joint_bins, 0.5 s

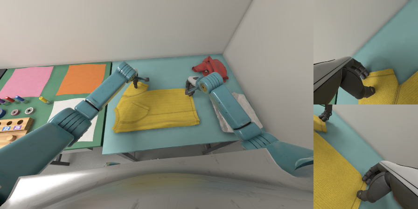R joints 20 24 -21 100 12 -69 26, 514 -237 16, 0 1 -100, 100 -1 0, 30, tips 15 24 125, 21 69 125, 4 69 125. L joints 48 5 -48 64 8 -64 44, 605 68 16, 0 0 -100, -100 0 0, 34, tips 15 -22 125, 21 -71 125, 4 -71 125. Torso joints 339. Base. Head -6 60. Camera 123 -7 578, 50 -5 -87, -10 -99 0

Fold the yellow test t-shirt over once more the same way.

128 128 128 126 128 129 128 73 129 131 127 128 126 127 128 127 128 128 127 128 125 128 130 128 87 128 126 128 129 129 128 128 129 129 128 128 128 128 128 128
